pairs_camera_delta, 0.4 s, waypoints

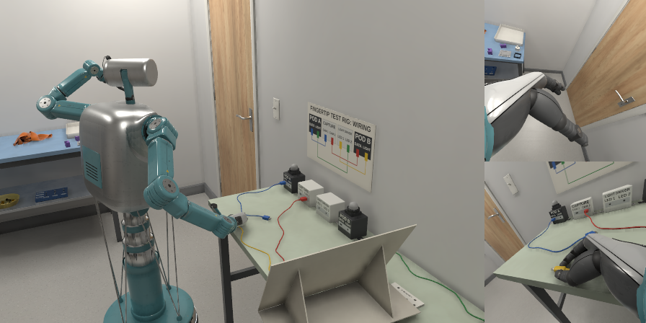R -41 249 1745, -31 20 93, 92 -18 34, 0, tips 16 36 124, 16 58 125, 6 44 67. L -611 -399 2201, 87 41 29, 33 -1 -95, 96, tips 15 12 123, 21 -106 124, 4 -106 125. Base. Camera 849, -4 -94 -35

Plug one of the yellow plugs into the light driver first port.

R: position x=+4 y=-35 z=-13 rotation rx=+0.0 ry=+1.4 rz=+0.6 grip=-1 thumb thumb_x=-1 thumb_y=+3 thumb_z=+0 index index_x=+0 index_y=-3 index_z=-1 middle middle_x=+0 middle_y=+1 middle_z=-3 | L: position x=+0 y=+0 z=+0 | base forward=+0 left=+0 turn_left=+0.0
